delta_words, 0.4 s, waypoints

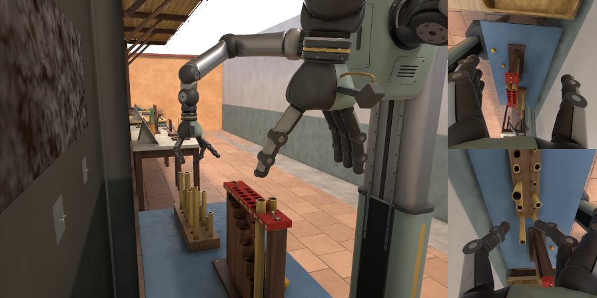R -126 257 1082, 1 100 -1, 95 0 31, 39, tips 0 -29 145, 23 102 129, 0 27 146, -23 102 129. L 127 106 426, -4 99 16, -95 1 -30, 126, tips 0 76 145, 23 -74 147, 0 -74 147, -23 -74 147. Base. Camera 567, 0 20 98, 100 0 0

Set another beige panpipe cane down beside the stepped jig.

R left 19 down 35 away 32 tipaway 0 close 1t500501500i500500500m500500500r500500501 L right 0 B500500500
